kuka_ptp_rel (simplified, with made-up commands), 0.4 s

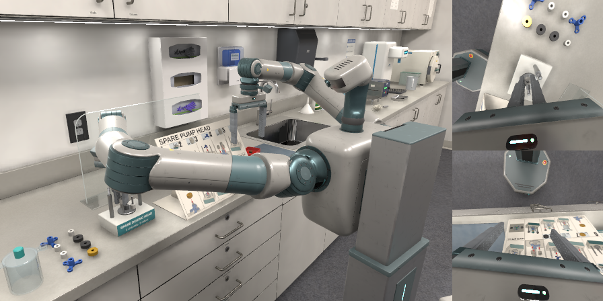R joints 116 6 -79 101 -62 98 -81, 435 79 235, 0 0 -100, 0 100 0, 128. L joints -28 106 33 101 104 -91 -29, 489 572 100, 0 0 -100, 74 67 0, 16. Torso joints 637. Base. Camera -479 891 615, 75 -57 -34, -61 -79 0

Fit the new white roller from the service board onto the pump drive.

L: PTP_REL {A1 -0.52, A2 -0.43, A3 -0.45, A4 0.42, A5 -0.61, A6 0.90, A7 0.10}
L: GRIP(9.1)
